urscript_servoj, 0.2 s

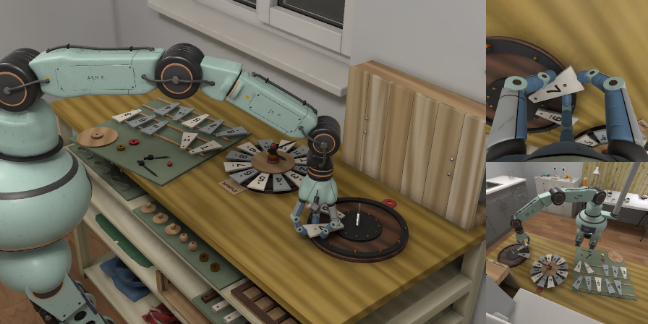R joints 44 75 41 2 62 -147, 475 -485 36, -5 0 -100, -20 98 1, 39, tips 0 -28 146, 22 13 146, -25 14 146. Torso joints 318. Base. Camera -423 -1383 974, 52 68 -51, 80 -61 0
servoj([0.7706, 1.3114, 0.7217, 0.0265, 1.0895, -2.5593])
rq_move(186)
set_thumb([0.000, -0.028, 0.146])
set_index([0.022, 0.013, 0.146])
set_middle([-0.025, 0.014, 0.146])
set_torso([0.318])
set_base([0.000, 0.000, 0.0000])

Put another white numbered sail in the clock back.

servoj([0.7706, 1.3134, 0.7216, 0.0268, 1.0870, -2.5592])
rq_move(212)
set_thumb([0.000, -0.018, 0.142])
set_index([0.012, 0.006, 0.142])
set_middle([-0.013, 0.005, 0.141])
